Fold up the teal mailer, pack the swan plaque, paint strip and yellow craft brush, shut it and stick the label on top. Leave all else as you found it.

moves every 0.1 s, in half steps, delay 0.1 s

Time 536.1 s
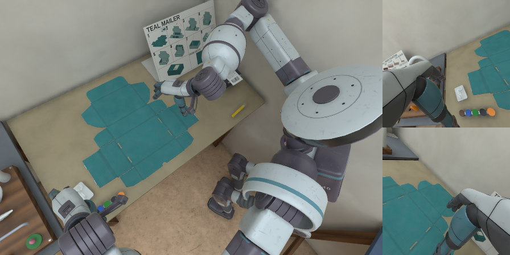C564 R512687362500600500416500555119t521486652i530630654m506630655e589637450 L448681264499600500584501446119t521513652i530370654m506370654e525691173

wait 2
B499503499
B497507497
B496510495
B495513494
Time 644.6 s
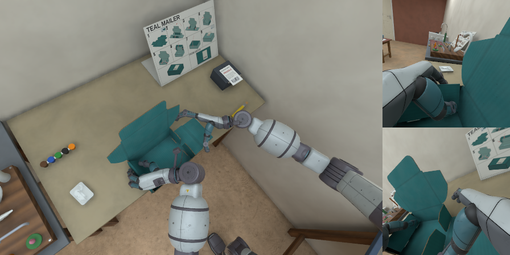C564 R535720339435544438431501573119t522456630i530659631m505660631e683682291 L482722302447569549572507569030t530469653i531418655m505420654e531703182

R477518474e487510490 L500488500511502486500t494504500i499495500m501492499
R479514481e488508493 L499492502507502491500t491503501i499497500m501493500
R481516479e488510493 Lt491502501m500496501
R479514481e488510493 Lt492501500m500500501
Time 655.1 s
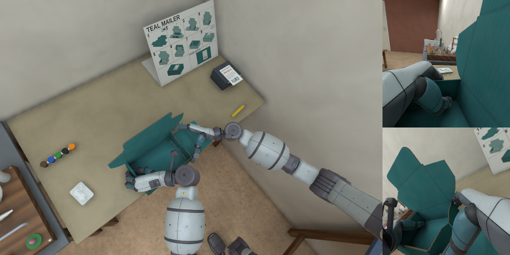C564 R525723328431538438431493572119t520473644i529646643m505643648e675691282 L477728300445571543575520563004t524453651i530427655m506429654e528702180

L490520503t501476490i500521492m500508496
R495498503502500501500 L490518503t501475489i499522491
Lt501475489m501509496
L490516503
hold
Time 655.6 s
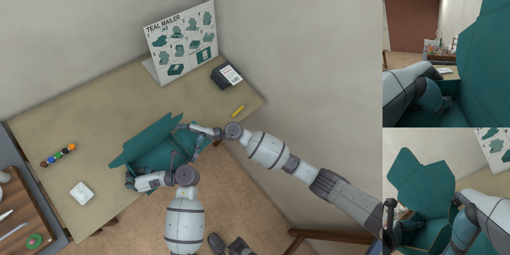C564 R525723329431537438431493572119t520473644i529646643m505642648e675691283 L477727300444571543575520563003t524452651i529428655m506430653e528703180

hold
hold
Lt501478491i501520492m500507497
L493524502t500484494i501516494m500505497
L493528502t500488496i501513495m500504498
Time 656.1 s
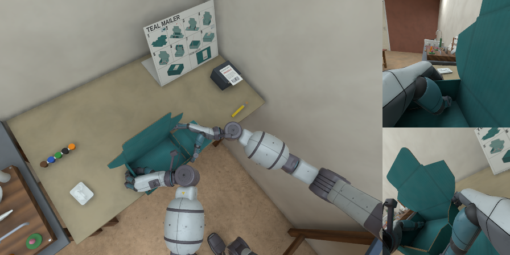C564 R524722329431537438431493572119t519473644i529646643m505642648e675691283 L477727300444571543575520563003t524452651i529428655m506430654e528703180

L494532501t499491498i500511497m500503499
R499502502 L494532501t499493498i500510497m500502499
L494534501t498495498i499509497
Lt498496498i499508497
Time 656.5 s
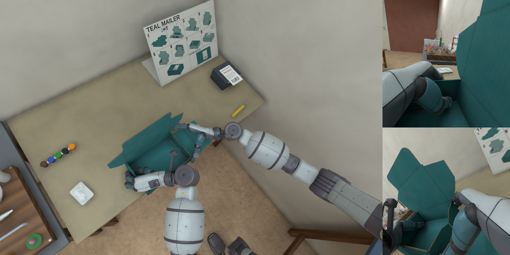C564 R525722329431537438431493572119t519473644i529646643m505642648e675690282 L477728300445571543575520563004t524453652i530427655m506430653e528702180

L492534501t498496499m500501500
Lt498497499i500507498
hold
Rt500505502m501494501 Lt498497499
Lt498494499i500508498m500502500
L492528501t500485495i499515495m500505498
L492522501t501474489i499522491m500509496
L493520502t501474488
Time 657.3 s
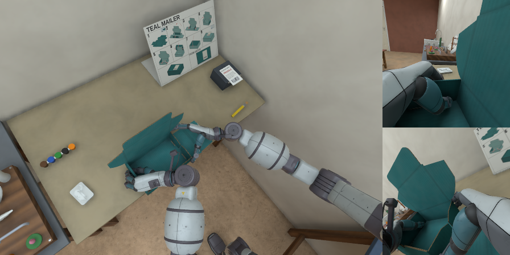C564 R525723328431537438431493572119t520473644i529646643m505642648e675691282 L477728300445572543575520563004t524453652i530428655m506430653e528703180

L493518502t501473488i499522490m500509496
hold
Li500522491
L494518501
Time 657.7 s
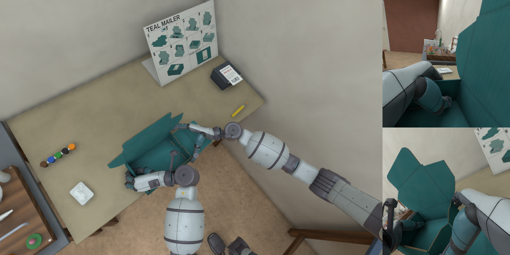C564 R525722329431537438431493572119t520473644i529646643m505642648e675691283 L477727300445571543575520563003t523452652i528428655m505430653e528703180

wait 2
L493520502t501476490i499521492m501508497
L493524502t500483494i499516494m501505498
L494530501t499488496i499513496m501504499
Rt501505502 L494536501t499491497i499510496m500502499
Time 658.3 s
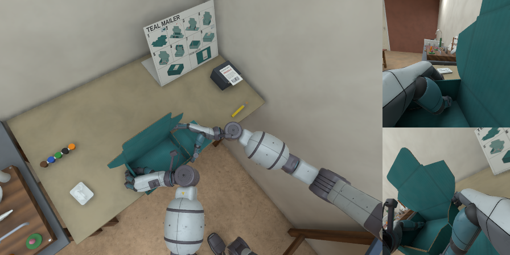C564 R525722329431537438431492572119t519473644i529646643m505642648e675691282 L477727300444571543575520563003t524452652i531428655m506431654e528703180

L494540501t499493498i499509497
L494542501t498495498i499508497m500501499
L494544501t498496499i500507498m500501500
Lt498497499i500506498
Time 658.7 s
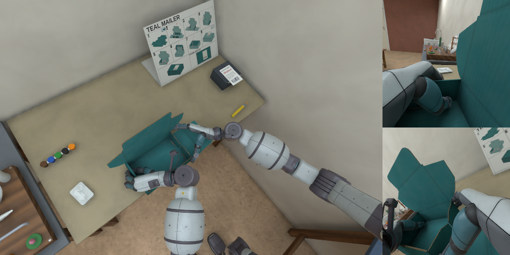C564 R525722328431537438431493572119t520473644i529646643m505642648e675691282 L477728300445572543575520563004t524453652i530428655m506430653e528702180

Lt498498499
hold
Lt498498500
L493540499t499499500i500504499m500501501
L493528499t500499500i500501500m500501500
L494514501t500500499i500499500m500499500
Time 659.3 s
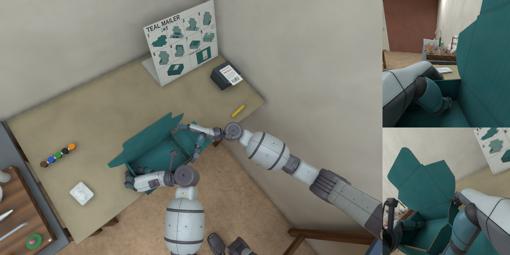C564 R525723328431537438431493572119t520473644i529646643m505642648e675691282 L477728300445572543576520562006t523454653i530427655m507429653e528703180

L494498501
L493486502t500501500i500499500m500498500
L493484505508500512500i500499500m500498500
Rt499506502i500497501m500493502 L496490505507502508500t501501500i500498500m500497500
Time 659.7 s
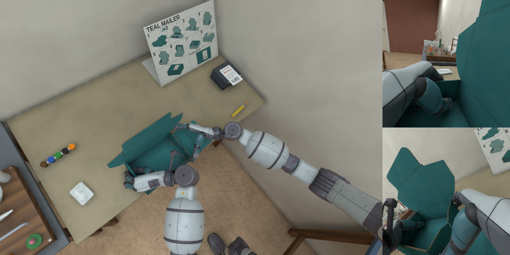C564 R524722329431537438431492572119t521473644i530646643m506642648e675691283 L476726300443570543575522563009t523456652i530426655m507428653e528703180

Rt501503501i499497502m500498501 L498498503505504507500i500498500
Rt502502501i499497502 L498500503i500499499
Rt501502501i500497501
Rt500503502i500497502m500498501 Lt500499499
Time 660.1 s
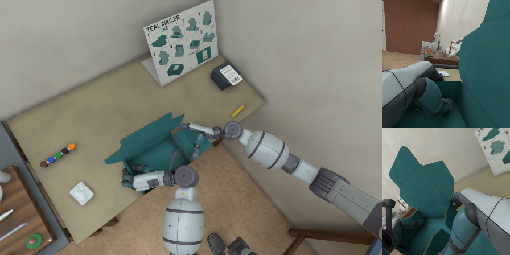C564 R524722329431538438431492572119t521478646i530642645m506637650e675691283 L475724301441566546575523562015t523459653i530423655m507425653e527703179

hold
Rt500502501i500498501 Lt500498499
Rt501503501i500497501m500498501 Lt499502501m499498501
R500500500i500497502m500498501 L500502500t498500500i500502499m499499500
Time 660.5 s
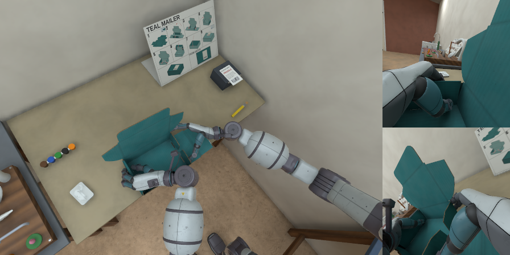C564 R524722329431538438431492572119t521481648i530640646m506636650e675691282 L475724301441566547575523562015t523459652i530423655m507425654e527702179

L502506501t499498500i500503499
Rt500501501i500498501m500498501 L504510501t500496499m500501500
Rt500501501i500498501
Rt500501501
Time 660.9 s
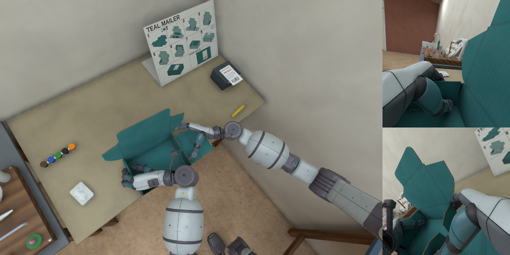C564 R524722329431538438431492572119t522484649i529637648m506633652e675690283 L475724302441566547575523562016t522460653i530423654m506424654e527702180

Rt500502501i500498501m500499501 L503506500502500501500
Rm500498501
Rt500502500i500498501
Rt500502501m500498501 Lt500497499i499504499
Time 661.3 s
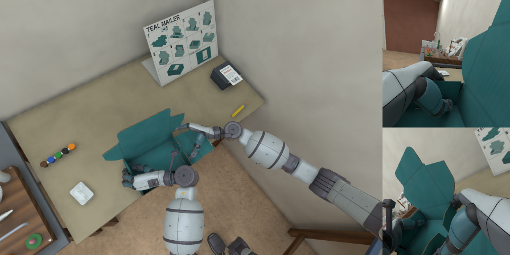C564 R524722329431538438431492572119t522486650i529635649m506632653e675690283 L475725302442567547575522562015t522459652i530423654m506424654e528703180

Ri501498502 Lt501491498i499507498m500503499
Ri501498501 Lt501487496i499510497m500504498
Rt500502501i501497502m500499501 Li500510497m500504498
Rt500503501i500496502m500497501 L500506500i500510497m500505498
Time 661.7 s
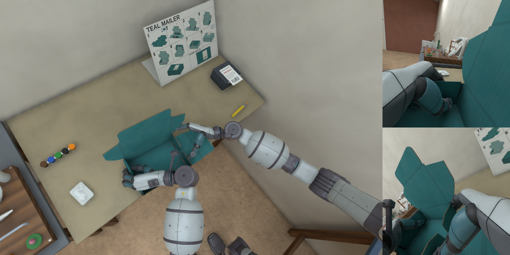C564 R524722329431537438431492572119t521487651i529635650m506630654e675691283 L475725302442567547575522562008t523454651i529425654m506425654e528703180

Rt500503501i500496502 Lt501495499
Rt500503501m500497500
Rt500503501i501496501 L500504500t501493498
Rt500509503i501490504m500492500 Li500509498
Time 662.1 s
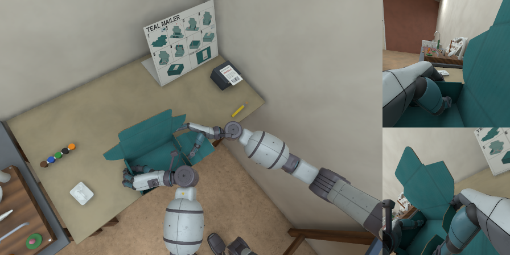C564 R524722329431537438431492572119t521490652i529632652m506627654e675691283 L475725302442567547575521562005t523452651i530427654m506427653e527703179

Lm500504499
Lt501492498
Rt500505501i500493502m500495500 Li499509497
Lt501490498m501504499
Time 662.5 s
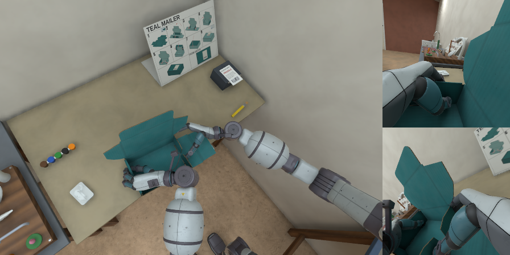C564 R524722329431537438431492572103t521498654i530624655m506619654e675691283 L475725302442567547576522562005t523453651i530428654m506428653e527703179

R502500501t500499500i500499500m500501499 Lt502487496i499511496m501506498
R511496506t500481495i500516493m500518494 Lt502486495i500512496
R517492511t498464484i501530483m500537483 L498504499t502485495i500513496m500507498
R519490515t502462478i500531479m500536480
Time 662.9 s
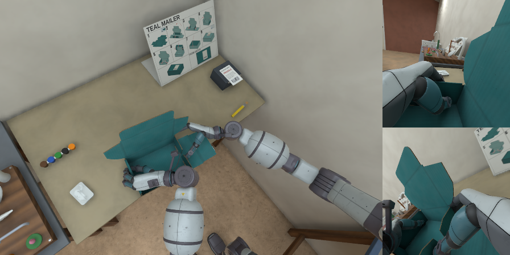C564 R525721330431537438431492572109t521495654i529626654m506622653e676690283 L475725302442567547576521562004t523452652i529428654m506428654e527703179

R519492515t500475481i500518485 Lm500507497
R519492515i500511490m500510492
R517494511t499497496
R516496505500502500500
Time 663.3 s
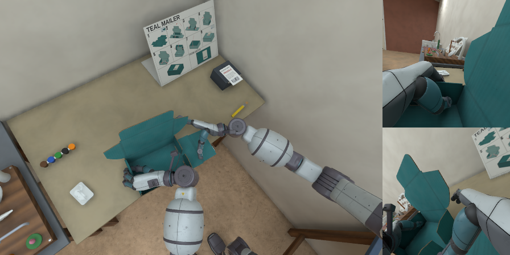C564 R529719333431538438431492572119t521456631i530656633m506658633e678689284 L475725302442567547575521562004t522453652i530429654m506429654e528703179

R515500497500504500500
R514500496498506499500
R514498496 L501504498
R514500496500504500500 L506504499500500503500
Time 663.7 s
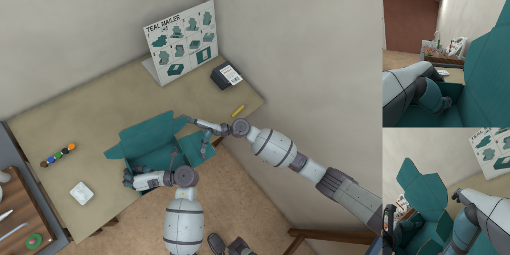C564 R533719333430538440433492574119t521456630i530659631m506660631e682688283 L475725302442567547575521562004t522453652i530429654m506429654e528703179

R514502496500506500500 L510504497499500502500
R514500496 L512502497
R511496499498504499500 L512500497
R506500499 L512500497499500502500
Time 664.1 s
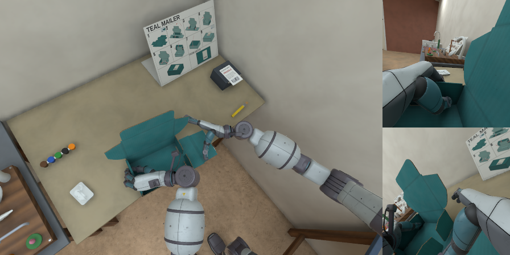C564 R535719332428538442435493576119t521456630i530659631m506660631e686688281 L477725301443568546576522562004t522453652i530429654m506429654e528703179

L511502496
L510502497497502500500
L510500497t503484494
L510500497
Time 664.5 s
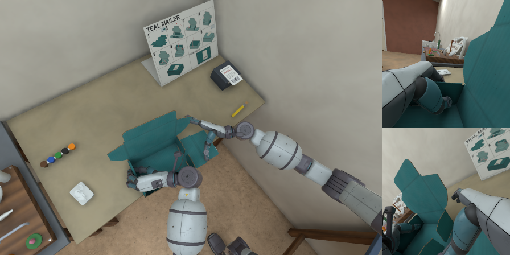C564 R536719332427538443436494577119t521456630i530659631m506660631e687687281 L479725300443568546576522561004t523453652i530428655m506429654e529703179

L510500497500500500500
hold
hold
hold
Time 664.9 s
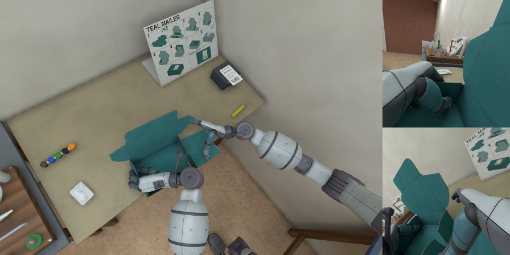C564 R536719332427538443436494577119t521456630i530659631m506660631e687687281 L481725300443569546576522561004t523453652i530428655m506429654e530704178

hold
hold
L500498500
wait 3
R514510476503506492500
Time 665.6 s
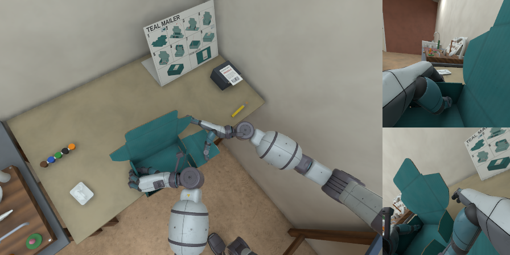C564 R536719332427538443436494577119t521456630i530659631m506660631e687687281 L481725300443569546576522561004t523453652i530428655m506429654e530704178

R529518451504510485500
R537520440505512484500e578452514
R535518443505512484500e567456509
R531520445505512484500e550482479
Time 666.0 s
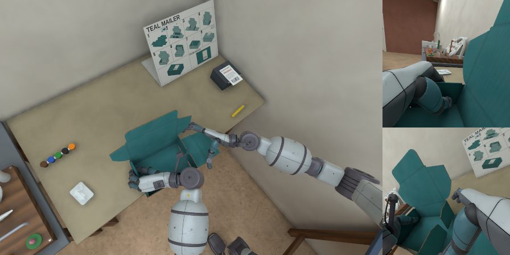C564 R542722324427547450442497581119t521456630i530659631m506660631e698681282 L481725300443569546576522561004t523453652i530428655m506429654e530704178

R528518446505512484500
R522524459504510488500 L500502500498500499500
R515528478503506492500
R505530494
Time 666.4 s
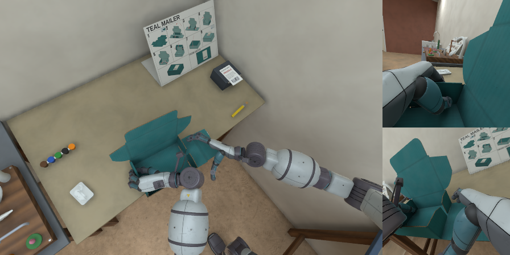C564 R547727314428555457448499586119t521456630i530659631m506660631e705682272 L481725300444569546576522561004t523453652i530428655m506429654e530704178

R502532501 L499502502
R500524503
R500510500
Rm498500501
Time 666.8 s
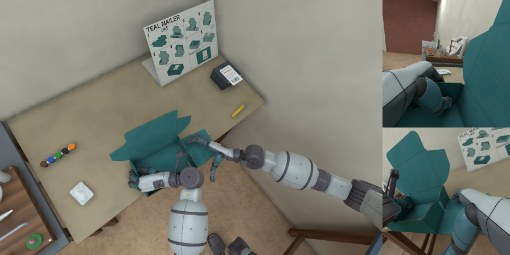C564 R548732314429556458448499586119t521456630i530659631m508660631e705683270 L481725300444569545576522561004t523453652i530428655m506429654e530704178

Rm497500501
hold
R500506500m496499501
R500510500
R500512500
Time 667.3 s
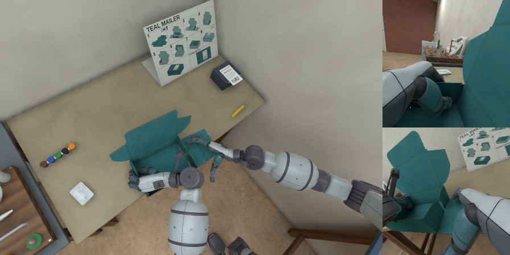C564 R548732314429556458448498586119t521455630i530659631m508661631e705683270 L481725300444569545576522561004t523453652i530428655m506429654e530704178

Rm495499501
hold
Rm493498502
hold
Rm492498502
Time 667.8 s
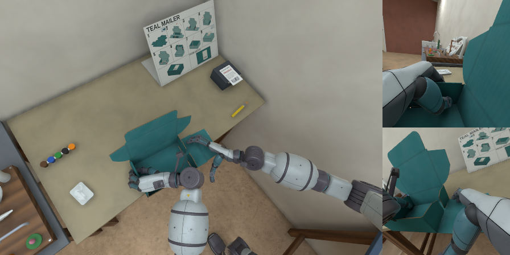C564 R548733314428556459449497586119t521455630i530659631m508660632e705683270 L481725300444569545576522561004t523453652i530428655m506429654e530704178

Lt502486495i500511495m500505497
R500512500m492498501 L500496503502502497500t501494498i500505498m500502499
Rm492498501 L499492504506504492500t500501500i500500501m500499500
R500514500m491498501 L499490507509506489500i499500500e490500487
L499492507510508487500t500501500i500500499
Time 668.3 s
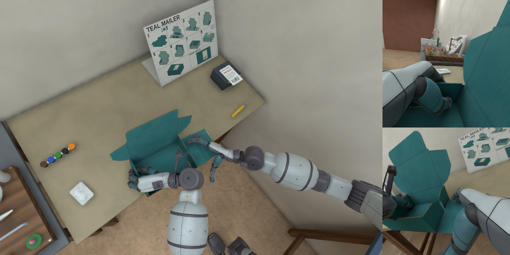C564 R548733314428556460449496586119t521455630i530659631m508660631e705683270 L481724300447570549578518560007t523454652i530427655m506427654e530704177

Rm490498502 L501490508510508487500i500500499m500500499
L501490508510506487500t500501500i500499500m500500499
R500514500 L501488508509506489500t500506500i500495500m500496499
Rm489497502 L501490508509508489500t500512500i500491499m501492499
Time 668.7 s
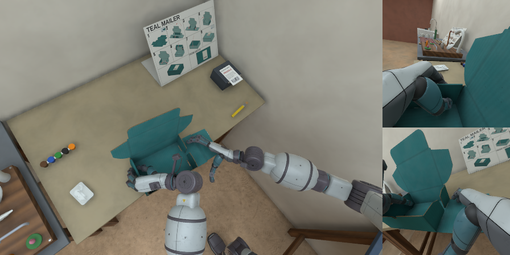C564 R548733314428556460449495586119t521455630i530659631m507661631e705683270 L481722302456570556582506557013t522457652i530423655m505423655e529704174

L501490508510508487500t499516500i500488499m501489499
L499490507510506487500t499516500i500490499m501489499
L498492506506504492500t499512500i500496500
Rm488496502 L498498503502502497500i500501500m500499500
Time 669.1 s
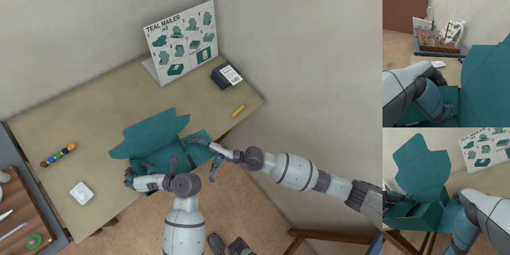C564 R548733314428556460449494586119t521455630i530659631m507661631e705683270 L482720303465569563585496552047t521477652i530410654m506409653e528704172

Lt500502501i500502501m499503501
Lt500503500i500499500m499500501
Rm488496502 Lt500499500i500501500m500500501
Lt500496500i500502500
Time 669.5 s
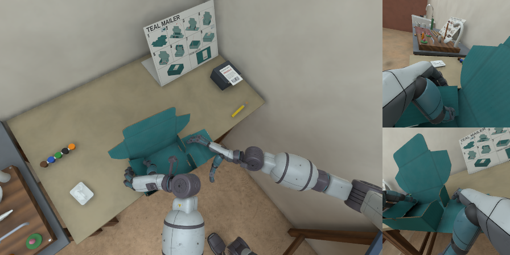C564 R548733314428556460448494585119t521455630i530659631m507661631e705683271 L482719303466569563585495552050t521481653i530411654m506410654e528704171

Rm488495503 Lt501489499i500506499m500503499
L499502504
Rm487495503 Lt500492499i500506499m500503499
Lt499495500i500507499m500503500
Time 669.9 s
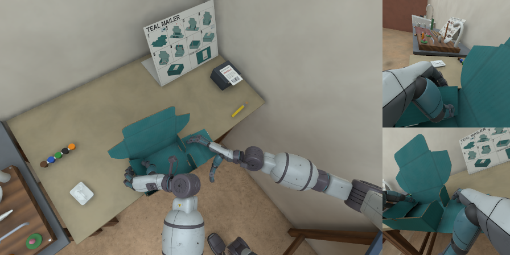C564 R548733314428556460448494585119t521455630i530659631m506660631e705683271 L482720303465569563585495552039t522472652i530414654m506412654e528704172

Lt499494500i500508499m500504500
Lt500493499i500509498m500504499
Rm488495502 Lt500491498i500510498m500505499
Lt500491498m500505499
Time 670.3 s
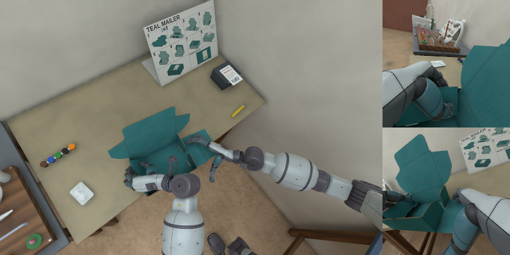C564 R548733314428556460448494585119t521455630i530659631m506660632e705683271 L482720303465569563585495552033t522469652i530417654m506415654e528704172

Lt500495499i500507499m500504500
Lt499498500i500505499m500502500
Lt499500501i500503500
L501500506t499502501i500502500m500501500
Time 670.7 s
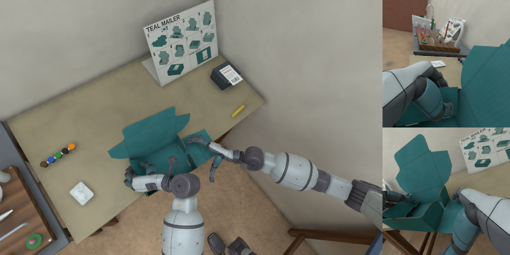C564 R548733314428556460448494585119t521455630i530659631m506660631e705683271 L482720303465569563585495552032t522468652i530417654m506415654e528704172

L498502506t499502500i500502500
L495502509t499502500i500501500m500501500
L495502509t499502500
L495502509m500500499
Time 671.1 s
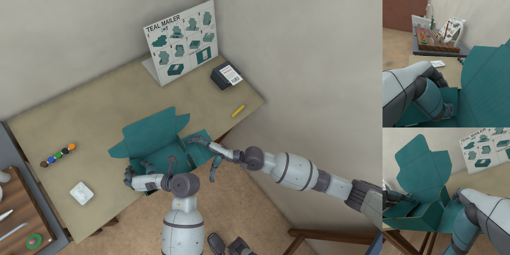C564 R548733314428556460448494585119t521455630i530659631m505661631e705683271 L481719304465569563585495552035t522471653i530417655m506415655e528704172

L495502509
Lt500501500
Rm489494503
Lm500500501
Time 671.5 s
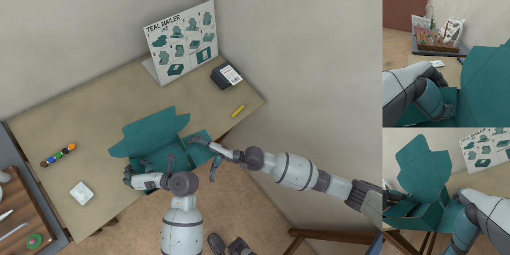C564 R548733314428556460448494585119t521455630i530659631m505660631e705683271 L480719305465569563585495552037t521472653i530416655m506415654e528704173

hold
hold
R499496502
R495476506488500496500
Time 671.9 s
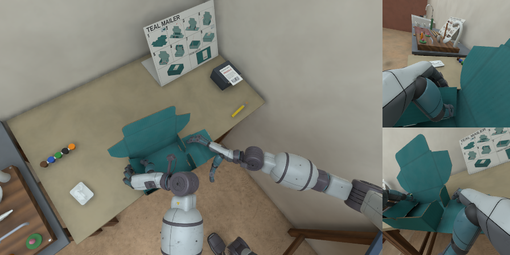C564 R548733314428556460448494585119t521455630i530659631m505660631e705683271 L480719305465569563585495552037t521473653i530416655m506414655e528704173

R488466516487500500500
R480466525488500508500m497497501
R475472529490498515500m506503499
R474482530492498517500m509505498e486470563
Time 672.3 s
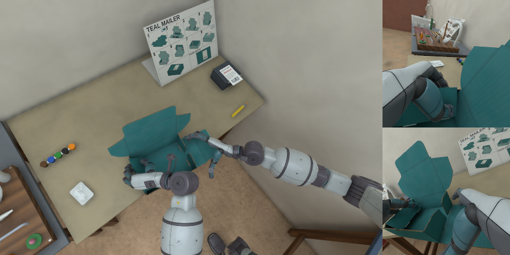C564 R544726318426551457448497585119t521455630i530659631m495655634e704682274 L480719305465569563585495552037t521473653i530416655m506414655e528704173

R474486533494500518500m509504498e479490537
R470488528495500516500e467522497
R471496518496500515500m502501499e460540473
R472498503e466532478
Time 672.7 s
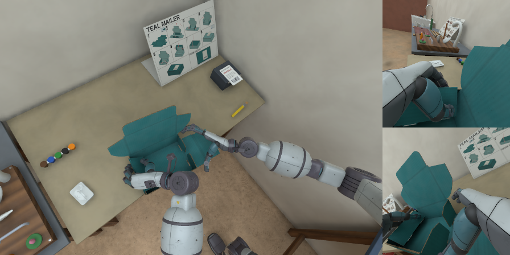C564 R538722324421540454448494585119t521455630i530659631m506660632e699680282 L480720305465569563585495552038t522473653i530417655m506414655e528704173

R475506493e478516493
R477510487e483508502 L500502500
R477512484e485506503
R476510486e485506503
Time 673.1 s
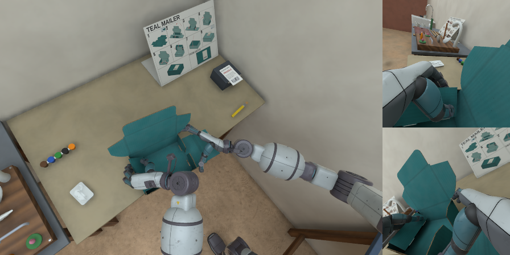C564 R532723322420538454448493585119t521455630i529660630m506660631e693685280 L480719305465569563585495552038t522473653i530417655m506415655e528704173

R479508488e485506503
R487506490500500500500e492502501
Ri501500501e497500500
hold
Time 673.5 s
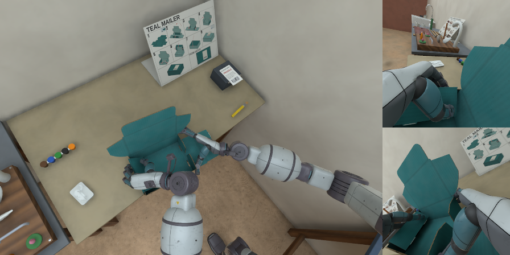C564 R529724320420538454448493585119t521455630i529660630m506660631e691686280 L480719305465569563585495552038t522473653i530416655m506414655e528704173

Rt501501500 Li500501499
Rt500503502i501496503m500498503
R497500498500502500500t500507505i500493506m500494506e500504497
R495502493498504499500t500509509i500493506m500491508e497508490 Le493498499
